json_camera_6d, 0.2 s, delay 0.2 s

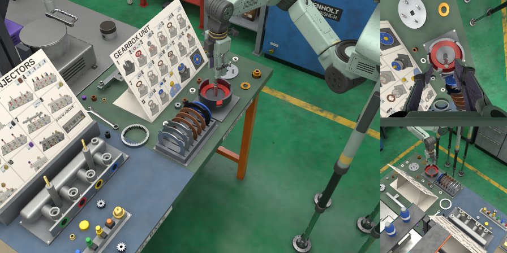R 94 -212 1439, 0 65 76, 55 63 -55, 47. Base. Camera 1143, -1 -64 -77
{"arm": {"position": [0.094, -0.212, 1.439], "rotation": [0.837, -0.419, 0.353, 0.548, 0.634, -0.546], "gripper": 0.047}, "base": [0.000, 0.000, 0.000]}

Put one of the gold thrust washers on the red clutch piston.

{"arm": {"position": [0.100, -0.256, 1.496], "rotation": [0.822, -0.430, 0.374, 0.570, 0.626, -0.532], "gripper": 0.054}, "base": [0.000, 0.000, 0.000]}
